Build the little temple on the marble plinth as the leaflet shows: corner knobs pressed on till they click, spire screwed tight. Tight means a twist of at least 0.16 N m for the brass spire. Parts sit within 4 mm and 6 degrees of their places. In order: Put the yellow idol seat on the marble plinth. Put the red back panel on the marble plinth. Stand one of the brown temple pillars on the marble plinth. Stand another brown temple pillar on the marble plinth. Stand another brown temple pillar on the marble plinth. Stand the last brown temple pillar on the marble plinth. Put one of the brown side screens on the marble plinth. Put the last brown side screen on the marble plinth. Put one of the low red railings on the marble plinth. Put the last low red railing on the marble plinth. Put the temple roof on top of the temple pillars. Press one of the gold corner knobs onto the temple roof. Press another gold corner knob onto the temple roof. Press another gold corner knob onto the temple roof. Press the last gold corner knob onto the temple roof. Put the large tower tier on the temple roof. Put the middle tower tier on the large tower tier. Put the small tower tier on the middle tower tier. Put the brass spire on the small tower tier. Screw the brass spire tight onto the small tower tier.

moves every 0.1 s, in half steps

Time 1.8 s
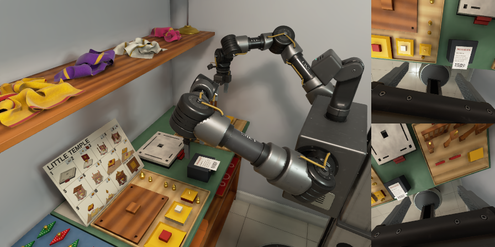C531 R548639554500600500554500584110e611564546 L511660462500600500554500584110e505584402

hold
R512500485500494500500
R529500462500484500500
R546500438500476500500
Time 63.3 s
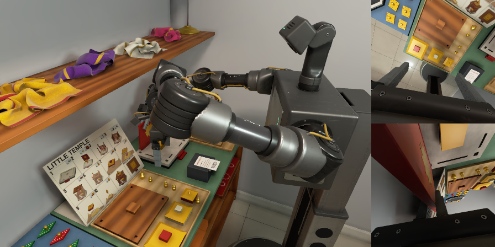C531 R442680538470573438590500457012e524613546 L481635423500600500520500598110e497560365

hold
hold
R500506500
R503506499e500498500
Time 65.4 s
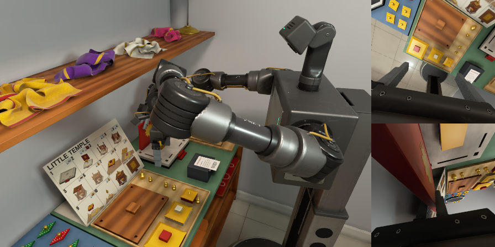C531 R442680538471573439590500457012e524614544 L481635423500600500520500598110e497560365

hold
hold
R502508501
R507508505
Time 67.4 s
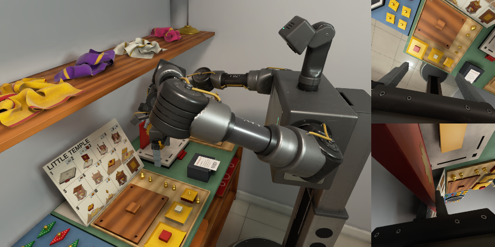C531 R443680540471573438590500457012e525613547 L481635423500600500520500598110e497560365

hold
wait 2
R500500500
hold
hold
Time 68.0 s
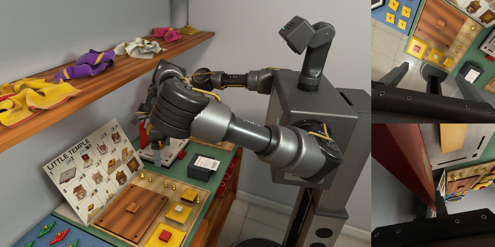C531 R443680540471573438590500457012e524613546 L481635423500600500519500598110e497560365

hold
R500502500
R500504500
hold
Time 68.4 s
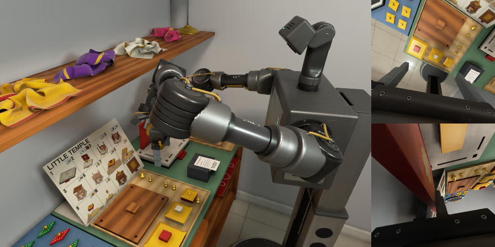C531 R443680540471573438590500457012e524614546 L481635423500600500519500598110e497560365

hold
R500504500
R500506500
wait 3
R498506499
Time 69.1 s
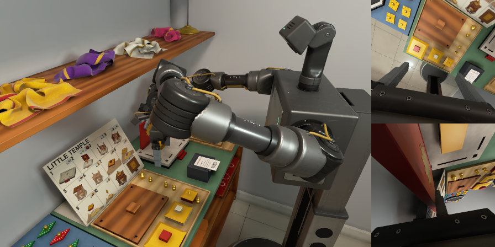C531 R443680540470572438590500457012e524614546 L481635423500600500520500598110e497560365

R496506499
hold
hold
hold
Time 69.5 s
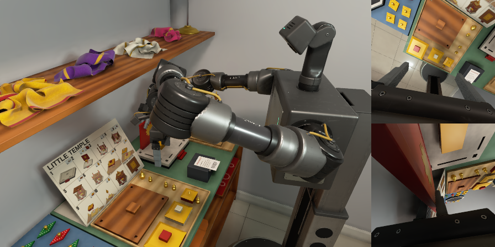C531 R443680540471573438590499457012e524615545 L481635423500600500520500598110e497560365

R503506499
R504506500
R504506500
hold
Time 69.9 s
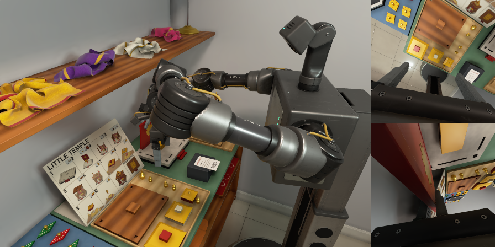C531 R443680540470572438590500457012e525614547 L481635423500600500520500598110e497560365

hold
hold
R500506500
R499506502
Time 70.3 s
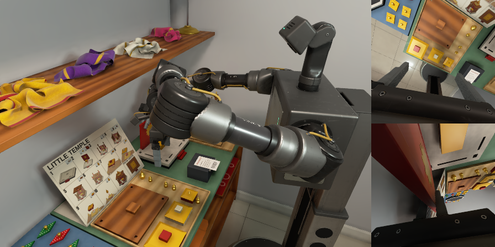C531 R443680540470572438590500457012e525614547 L481635423500600500519500598110e497560365

hold
R499506502
hold
hold
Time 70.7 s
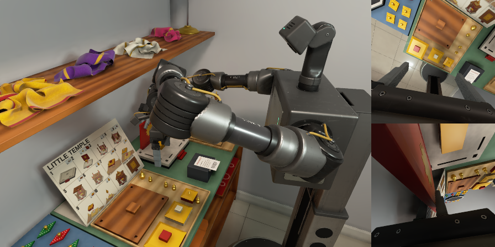C531 R443680541470572437590500457012e525615546 L481635423500600500519500598110e497560365

R499506497e495504490
R500506494
R500506494
hold
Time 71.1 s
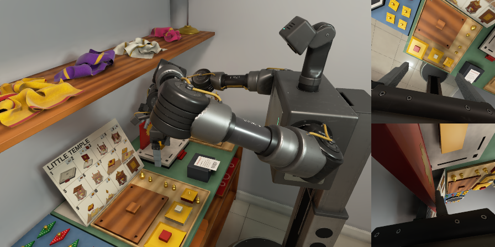C531 R443680540470573438590500457012e524614545 L481635423500600500520500598110e497560365

hold
R497506497
R495506496
R495506496
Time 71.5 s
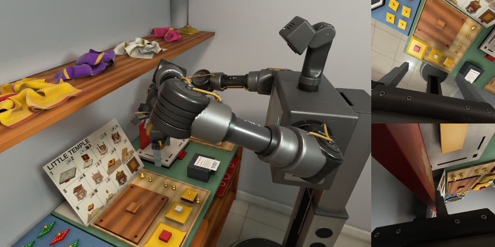C531 R443680540471573438590499457012e524615544 L481635423500600500520500598110e497560365

hold
hold
R502506501
R507506505
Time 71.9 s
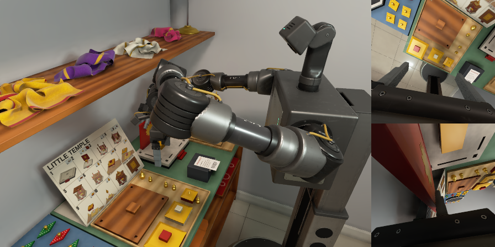C531 R443680540470573438590500457012e524615544 L481635423500600500520500598110e497560365

R507506505
R506506502
hold
hold
